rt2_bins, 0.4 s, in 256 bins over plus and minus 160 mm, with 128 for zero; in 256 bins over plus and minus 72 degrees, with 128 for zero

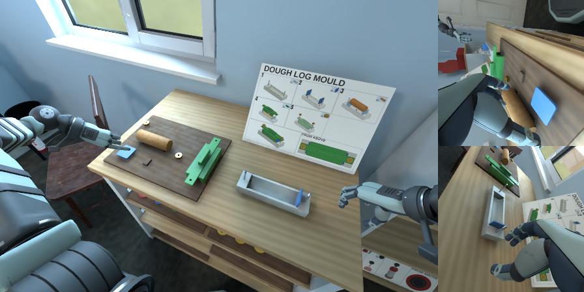R 438 -175 958, 0 0 -100, 53 85 1, 44, tips 12 11 104, 20 67 105, 5 67 105, -9 34 56. L 407 557 901, 58 0 -82, 1 100 1, 60, tips 13 10 103, 13 -89 104, 5 -36 62, -9 -34 55. Base. Head 24 47. Camera 126 35 1400, 62 28 -73, 41 -91 0

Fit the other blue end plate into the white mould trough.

0 128 128 128 128 128 128 116 128 128 128 128 128 128 128 128 128 128 128 128 128 128 124 128 128 128 73 128 125 129 127 131 129 128 128 128 128 128 128 128 128 128 128 128
